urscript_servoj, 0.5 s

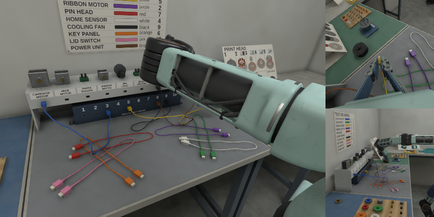R joints -4 88 -76 60 38 69 90, 507 -421 879, -40 -55 -74, -76 65 -7, 11. Torso joints 371. Base. Camera 86 258 1263, 66 -58 -49, -63 -77 6
servoj([-0.0762, 1.5371, -1.3190, 1.0531, 0.6566, 1.1995, 1.5751])
rq_move(235)
set_torso([0.371])
set_base([0.000, 0.000, 0.0000])

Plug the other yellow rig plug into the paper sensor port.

servoj([-0.5689, 1.3136, -1.2831, 1.7200, 0.6637, 0.7521, 1.1551])
rq_move(255)
set_base([0.000, 0.000, -0.0001])
